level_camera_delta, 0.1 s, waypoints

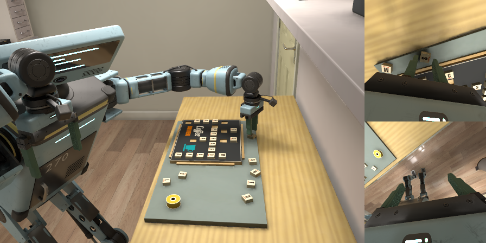R -306 370 618, 0 100 0, -47 0 -88, 110. L 247 649 1215, 1 100 -1, -64 0 -77, 36. Base. Camera 1505, -3 44 90, 100 7 0

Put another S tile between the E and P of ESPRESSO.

L499516500 B500500501
